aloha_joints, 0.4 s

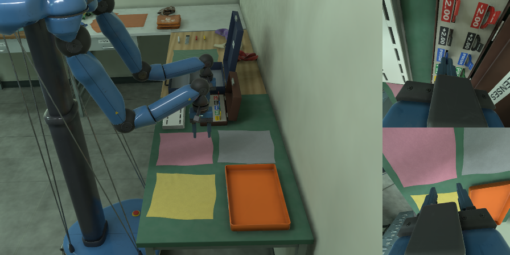R joints -18 13 98 0 -111 -72, 489 -79 142, 0 0 -100, 100 1 0, 50. L joints 15 15 82 0 -97 75, 516 330 67, 0 0 -100, 100 0 0, 4. Torso joints 805. Base. Camera 505 -1400 1070, -4 83 -56, 100 1 -5
[0.254, 0.267, 1.423, -0.005, -1.691, 1.315, 0.04, -0.321, 0.234, 1.706, 0.004, -1.935, -1.256, 0.53, 0.805, 0.000, 0.000, 0.000]

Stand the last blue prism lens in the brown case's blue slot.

[0.254, 0.265, 1.394, -0.005, -1.659, 1.316, 0.05, -0.321, 0.234, 1.706, 0.004, -1.935, -1.256, 0.53, 0.805, 0.000, 0.000, 0.000]
